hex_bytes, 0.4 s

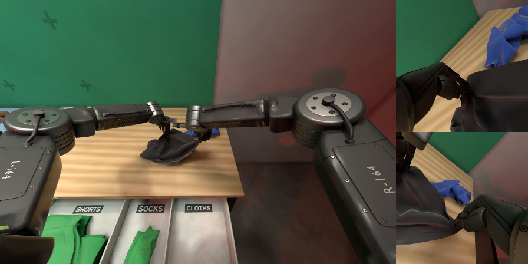R 12 413 440, 0 100 0, 29 0 96, 0, tips 11 36 104, 18 39 105, 2 42 107, -10 38 103, -24 40 92. L -164 455 548, 0 100 0, -1 0 -100, 0, tips 16 -39 104, 19 -48 107, 4 -35 103, -10 -38 102, -23 -40 92. Base. Head 5 40. Camera 685, 0 65 76, 100 0 0

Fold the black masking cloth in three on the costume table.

800800800800800800FFF80080080080080080080080080080080080080080080072284864C804804827FFF800800800800800800800800800800800800800800800800800800800800
